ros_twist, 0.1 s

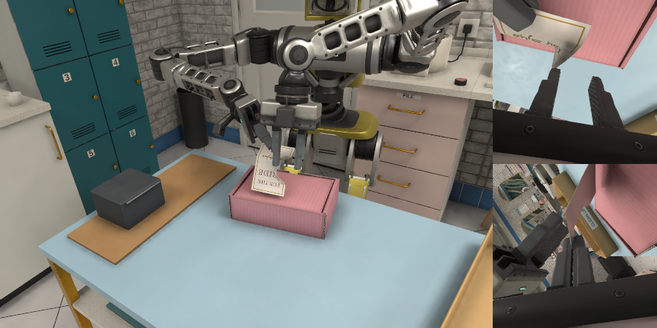R 461 -26 157, 62 73 -29, -42 -2 -91, 0. L 522 34 160, 26 1 -97, -4 100 0, 35. Base. Camera 1130 250 534, -77 -39 -50, -42 91 -6

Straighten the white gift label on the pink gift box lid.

right_twist: {linear: {x: 0.000, y: 0.000, z: 0.000}, angular: {x: 0.00, y: 0.00, z: 0.00}}
right_gripper: {position: 0.000}
left_twist: {linear: {x: 0.000, y: 0.000, z: 0.000}, angular: {x: 0.00, y: 0.00, z: 0.00}}
left_gripper: {position: 0.035}
cmd_vel: {linear: {x: 0.000, y: 0.000}, angular: {z: 0.00}}
